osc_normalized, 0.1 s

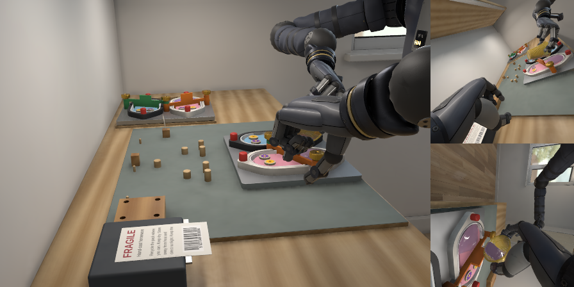R 414 80 118, 66 36 -66, -48 88 0, 54, tips 16 11 125, 24 81 126, 7 79 125, -10 43 56, -22 41 51. L 523 368 146, 19 -36 -91, -42 81 -41, 17, tips 15 -24 124, 15 -69 125, 6 -43 74, -10 -40 66, -21 -39 60. Base. Camera 683 869 360, -8 -94 -33, -99 10 -3

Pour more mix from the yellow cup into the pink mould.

[0.000, 0.000, 0.000, 0.000, 0.000, 0.000, 0.19, 0.000, 0.000, 0.000, 0.000, 0.000, 0.000, 0.000, 0.000, 0.000, 0.000, 0.000, 0.000, 0.000, 0.000, 0.000, 0.000, 0.000, 0.000, 0.000, 0.000, 0.000, 0.65, 0.000, 0.000, 0.000, 0.000, 0.000, 0.000, 0.000, 0.000, 0.000, 0.000, 0.000, 0.000, 0.000, 0.000, 0.000, 0.000, 0.000, 0.000]
